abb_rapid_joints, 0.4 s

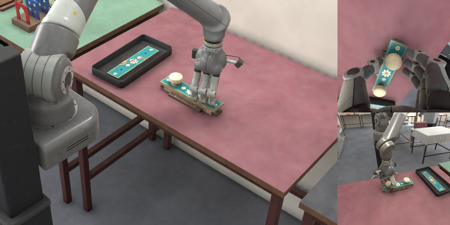R joints -28 61 -49 93 38 63 100, 647 -55 868, -1 0 -100, -93 -36 1, 55, tips 0 -41 176, 30 37 178, 0 38 178, -30 38 178. Torso joints 809. Base. Camera -556 -960 1988, 58 52 -63, 69 -73 3
MoveAbsJ [-28.4,60.8,-49.3,93.3,38.2,63.0,99.7], vmax, fine, tool0;
g_MoveTo 55.3;
Set_thumb [0.0,-40.6,175.9];
Set_index [30.3,37.4,178.3];
Set_middle [0.0,38.0,177.8];
Set_ring [-30.3,37.6,178.1];
Set_torso [809.2];
Set_base [0.0,0.0,0.0];

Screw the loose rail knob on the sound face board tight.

MoveAbsJ [-20.7,54.6,-36.8,93.2,27.3,54.8,57.2], vmax, fine, tool0;
g_MoveTo 55.9;
Set_thumb [0.0,-40.8,176.0];
Set_index [30.3,37.6,178.4];
Set_middle [0.0,38.1,177.7];
Set_ring [-30.3,38.1,178.0];
